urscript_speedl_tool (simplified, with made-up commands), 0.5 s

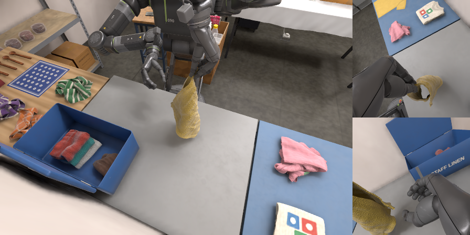R -79 523 523, 55 44 -71, -79 0 -61, 33, tips 15 23 124, 21 71 125, 4 70 125, -12 72 121, -28 73 110. L 56 359 394, -36 93 -6, -89 -33 31, 0, tips 13 -40 126, 17 -54 126, 3 -51 127, -13 -47 122, -28 -49 109. Base. Camera 1514, 0 84 54, 100 0 0

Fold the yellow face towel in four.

right: speedl(in_tool([0.019, 0.011, 0.077, -0.01, 0.00, 0.01]), a=5)
right: rq_move(168)
right: set_thumb([0.000, 0.000, 0.000])
right: set_index([0.000, 0.000, 0.000])
right: set_middle([0.000, 0.000, 0.000])
right: set_ring([0.000, 0.000, 0.000])
right: set_little([0.000, 0.000, 0.000])
left: speedl(in_tool([0.000, 0.000, 0.000, 0.00, 0.00, 0.00]), a=5)
left: rq_move(255)
left: set_thumb([0.000, 0.000, 0.000])
left: set_index([0.000, 0.000, 0.000])
left: set_middle([0.000, 0.000, 0.000])
left: set_ring([0.000, 0.000, 0.000])
left: set_little([0.000, 0.000, 0.000])
set_base([0.000, 0.000, 0.000])
